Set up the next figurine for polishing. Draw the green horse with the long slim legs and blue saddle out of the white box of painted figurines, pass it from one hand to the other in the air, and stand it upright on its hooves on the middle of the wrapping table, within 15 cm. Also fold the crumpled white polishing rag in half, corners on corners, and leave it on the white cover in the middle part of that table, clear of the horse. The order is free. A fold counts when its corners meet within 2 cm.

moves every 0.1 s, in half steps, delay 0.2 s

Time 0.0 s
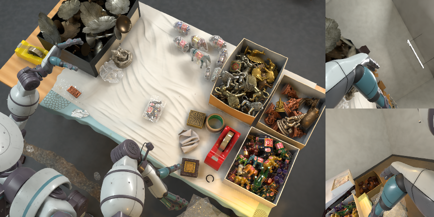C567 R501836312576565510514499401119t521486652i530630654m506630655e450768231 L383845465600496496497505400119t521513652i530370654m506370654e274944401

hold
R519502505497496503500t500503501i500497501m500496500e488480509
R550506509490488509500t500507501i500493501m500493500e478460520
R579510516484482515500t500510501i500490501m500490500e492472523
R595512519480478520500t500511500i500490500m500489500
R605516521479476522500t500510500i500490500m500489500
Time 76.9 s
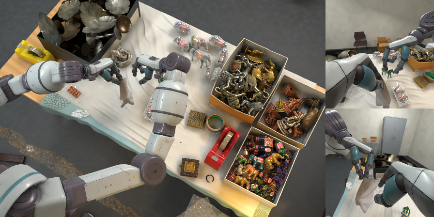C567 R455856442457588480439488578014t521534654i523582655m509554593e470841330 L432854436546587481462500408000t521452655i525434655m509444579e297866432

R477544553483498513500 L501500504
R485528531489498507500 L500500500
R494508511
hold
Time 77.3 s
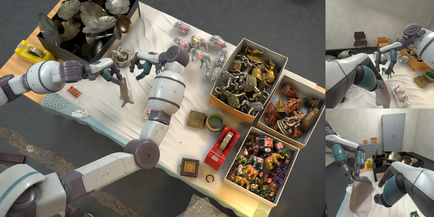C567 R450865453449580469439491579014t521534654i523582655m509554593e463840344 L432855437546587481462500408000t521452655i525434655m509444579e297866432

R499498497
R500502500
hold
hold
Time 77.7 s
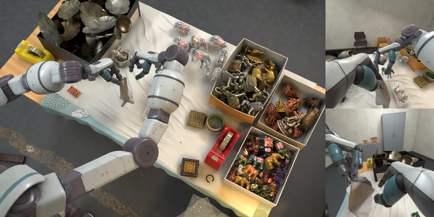C567 R450865453449580468439492579014t521534654i523582655m509554593e462839346 L432854436546587481462500408000t521452655i525434655m509444579e297866432

hold
hold
hold
L499500502
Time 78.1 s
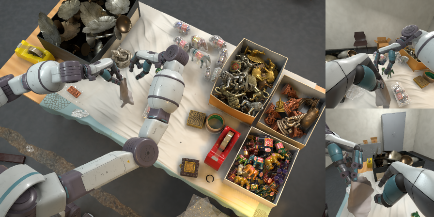C567 R450865453449580469439492579014t521534654i523582655m509554593e462840346 L432854436546587481462500408000t521452655i525434655m509444579e297866432

R500500500
hold
R496504501
R482522508
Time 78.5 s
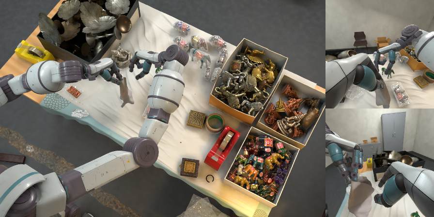C567 R450865453449580469439492579014t521534654i523582655m509554593e462840346 L432854437546587481462500408000t521452655i525434655m509444579e297866432

R470536513
R463540508
R467534497
R472526484
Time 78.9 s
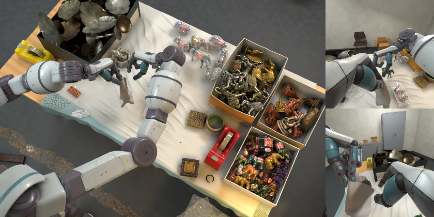C567 R446870455449580468439492579014t521534654i523582655m509554593e461842347 L432854436546587481462500408000t521452655i525434655m509444579e297866432

R479516475
R480512472
R483510477
R490506486
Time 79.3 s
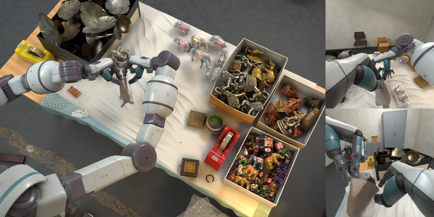C567 R440875451449580469439492579014t521534654i523582655m509554593e460847343 L432854436546587481462500408000t521452655i525434655m509444579e297866432

hold
hold
hold
hold
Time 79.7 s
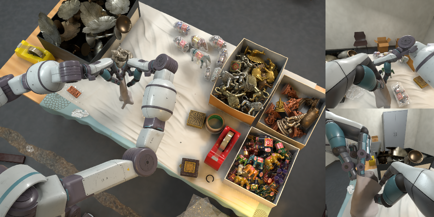C567 R438875449449580469439492579014t521534654i523582655m509554593e461850339 L432854436546587481462500408000t521452655i525434655m509444579e297866432

hold
hold
hold
Rt500502500i500498500
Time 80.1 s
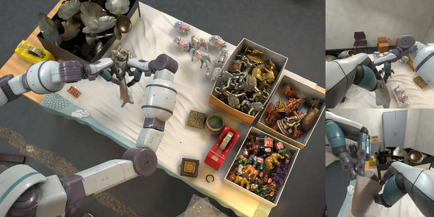C567 R438876449449580469439492579014t521534654i523582655m509554593e461850339 L432854436546587481462500408000t521452655i525434655m509444579e297866432

Rt500505500i501495500
Rt500506500i501494500
Rt500506500i501494500
Rt500505500i501494500
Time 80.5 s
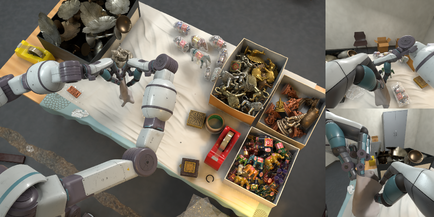C567 R438876449449580469439492579009t521537654i523579655m509554593e461850339 L432854436546587481462500408000t521452655i525434655m509444579e297866432

Rt500505500i501494500
Rt500505500i501494500
Rt500505500i500494500
Rt500505500i500494500
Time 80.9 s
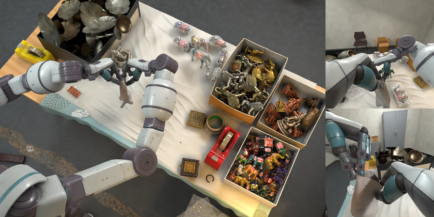C567 R438876449449580469439492579000t522544654i525572655m509554593e461850339 L432854436546587481462500408000t521452655i525434655m509444579e297866432

Rt500506500i501494500
Rt500506500i501494499
Rt500507499i501494498
Rt500507498
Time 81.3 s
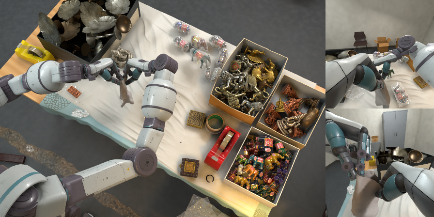C567 R438876449449580469439492579000t522548654i525567656m509554593e461850339 L432854436546587481462500408000t521452655i525434655m509444579e297866432

Rt501512496i502487496m500500497
Rt501517494i503482494m500499496
Ri503481494
Rm500500496
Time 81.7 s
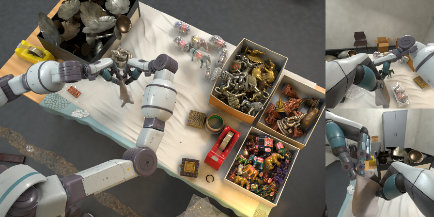C567 R438876449449580469439492579000t521549654i525568656m509554591e461850339 L432854436546587481462500408000t521452655i525434655m509444579e297866432

Rm500500496
Rt501519494m500500496
Ri503482494m500500496
Rm500500496
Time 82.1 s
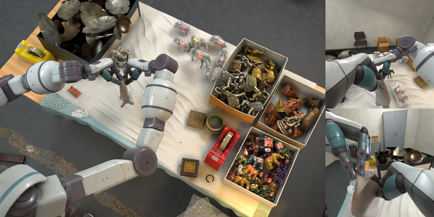C567 R438876449449580469439492579000t521549654i525566656m509554586e461850339 L432854436546587481462500408000t521452655i525434655m509444579e297866432

Rm500500496
Rt501520493m500501497
Rm500501498
Rm500501498
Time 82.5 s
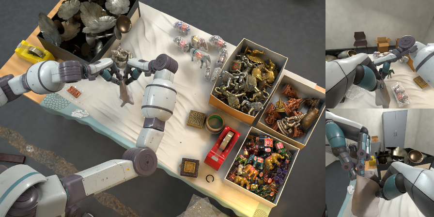C567 R438876449449580469439492579000t521548655i525566655m509554581e461850339 L432854436546587481462500408000t521452655i525434655m509444579e297866432

Rm500501498
Rm500501499
R507502498500506500500 L501502503
R518502496498514499500 L502504507500502500500
R529502491499520497500e521502461 L503506510
R531500490499524497500e523502453 L503504510500502500500
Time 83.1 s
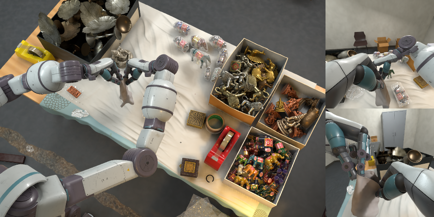C567 R439876449449580469440492579000t521548655i525566655m509556578e461850338 L432854437546587481462500408000t521452655i525434655m509444579e297866432

R533498486499526497500 L503504510500504500500
R533496484499526497500 L504506512
R534492482499528497500 L503508516501504498500
R532490482499530497500 L503508516
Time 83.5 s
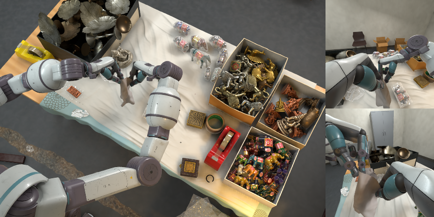C567 R445876447445581477453494588000t521548655i525566655m509556579e465851329 L433855439545587480460500409000t521452655i525434655m509444579e297866432

R530486481498530495500i503482494 L503506516500504500500
R528482482498532495500 L503506514
R523482483499532497500 L503508516500502500500
R519484483499532497500 L503510516500504500500
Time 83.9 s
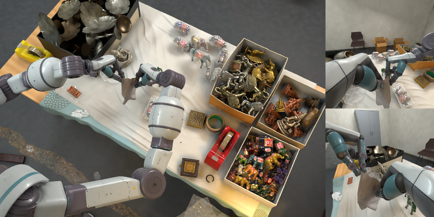C567 R452873443444582489475496597000t521548655i525566655m509556579e469851317 L434857442545587478457500410000t521452655i525434655m509444579e296866432

R515484486498532495500 L505508517
R512484490498534495500 L505506517501504498500e494492506
R509486493499532497500 L503508516500504500500
R508484495499532497500 L503508516500504500500
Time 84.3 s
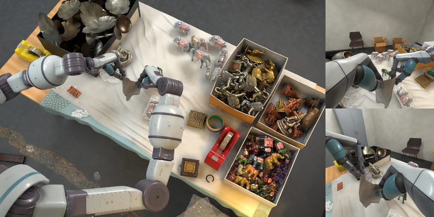C567 R456869441445583501499498600000t521548655i525566655m509556579e473850305 L435859445544587477455500411000t521452655i525434655m509444579e295865433

R506488496497532497500e513484464 L505508515
R506488496498530495500 L503508514500504500500
R505488498499528496500 L503506514
R503490499499528496500 L503506514501502498500
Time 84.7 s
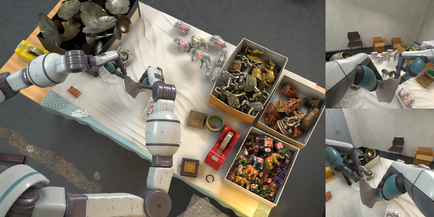C567 R457867440447584511519499598000t521548655i525566655m509556579e475848297 L435860448544587476453500412000t521452655i525434655m509444579e294864434

R503490499497528497500 L503506514501502498500
R503490499497524497500 L502506511500504500500
R500492500499522497500 L503504510
R500496500499520497500 L503504510500502500500
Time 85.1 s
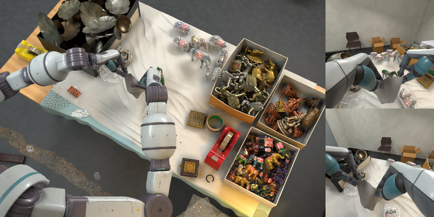C567 R458864440452586520539500592000t521548655i525566655m509556579e476846292 L436862451544587475451500413000t521452655i525434655m509444579e294864434

R500496500499514497500 L502504507
hold
hold
hold
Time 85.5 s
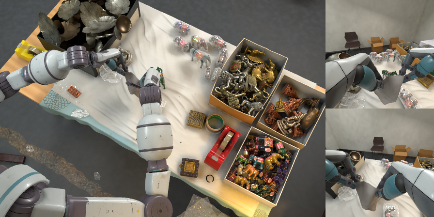C567 R459863440457586526551500586000t521548655i525566655m509556579e476846291 L436863453543587474449500414000t521452655i525434655m509444579e294863435

hold
hold
hold
hold
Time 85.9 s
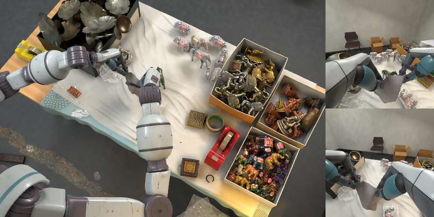C567 R459863440457587526551500586000t521548655i525566655m509556579e476846291 L436863453543587475449500414000t521452655i525434655m509444579e294863434

hold
hold
hold
hold
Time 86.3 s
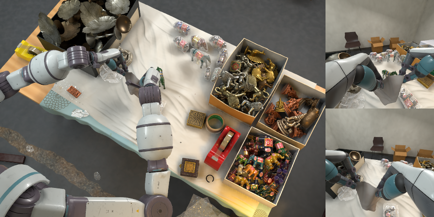C567 R459863440457587526551500586000t521548655i525566655m509556579e476846291 L436863453543587475449500414000t521452655i525434655m509444579e294863434

hold
hold
hold
hold
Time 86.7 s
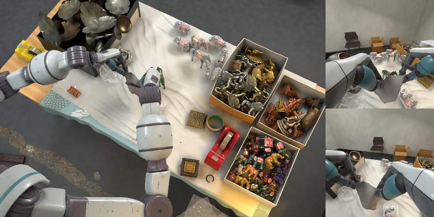C567 R459863440457587526551500586000t521548655i525566655m509556579e476846291 L436863453543587475449500414000t521452655i525434655m509444579e294863434

hold
hold
hold
hold
hold
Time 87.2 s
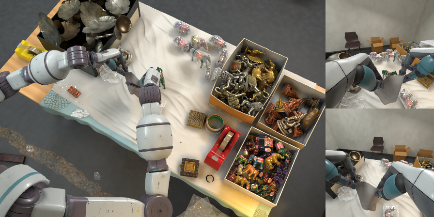C567 R459863440457587526551500586000t521548655i525566655m509556579e476846291 L436863453543587475449500414000t521452655i525434655m509444579e294863434

hold
hold
hold
hold
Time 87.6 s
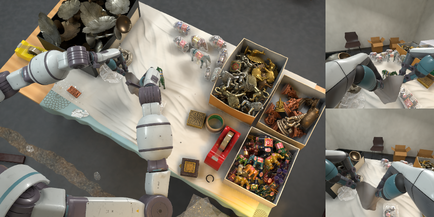C567 R459863440457587526551500586000t521548655i525566655m509556579e476846291 L436863453543587475449500414000t521452655i525434655m509444579e294863434

hold
hold
hold
hold
hold
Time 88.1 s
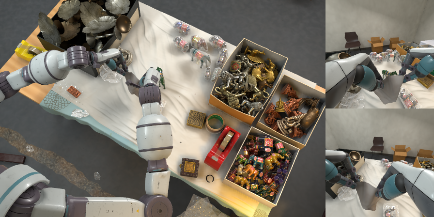C567 R459863440457587526551500586000t521548655i525566655m509556579e476846291 L436863453543587475449500414000t521452655i525434655m509444579e294863434

hold
hold
hold
hold
hold
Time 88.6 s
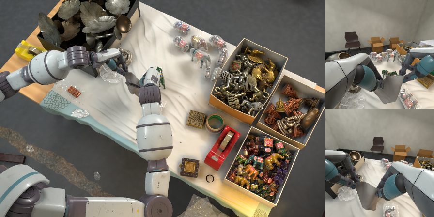C567 R459863440457587526551500586000t521548655i525566655m509556579e476846291 L436863453543587475449500414000t521452655i525434655m509444579e294863434

R501526503 L498524506
R502552505 L494550511
R501568504 L492566510
R497562501503500499500 L490562505503500499500
R493560489506500496500 L488560493505500498500e468524482
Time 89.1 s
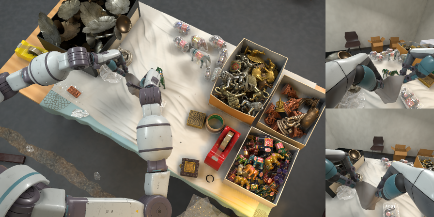C567 R459868440457587525551500586000t521548655i525566655m509556579e475848291 L436868454543587474449500414000t521452655i525434655m509444579e292865433

R488556479508500495500 L485556482508500496500
R485550471508500495500 L484550473508500495500
R484550469508500495500 L482548468508500495500
R482546468508500495500e490510452 L480546467508500495500
